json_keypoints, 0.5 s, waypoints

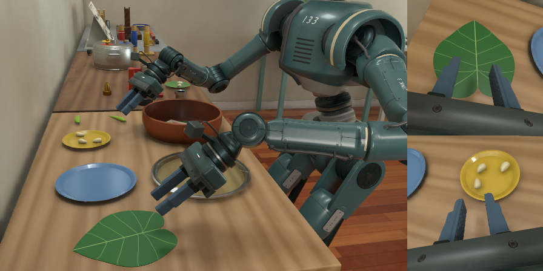R 609 -71 97, 71 29 -64, 37 -93 -1, 28. L 569 414 79, 78 3 -62, 4 -100 0, 42. Base. Camera 662 1028 466, -24 -89 -38, -97 24 5
{"right": {"points": [524.0, -105.0, 173.6, 600.7, -48.8, 96.7, 618.1, -92.9, 96.4]}, "left": {"points": [475.3, 409.8, 153.0, 570.4, 382.5, 78.4, 568.2, 444.7, 78.7]}, "base": [0.0, 0.0, 0.000]}

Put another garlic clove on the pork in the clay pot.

{"right": {"points": [588.0, -80.7, 126.3, 666.4, -24.3, 51.2, 683.6, -68.6, 50.9]}, "left": {"points": [475.1, 409.8, 153.2, 570.2, 382.4, 78.6, 568.0, 444.6, 78.9]}, "base": [-0.1, 0.1, 0.000]}
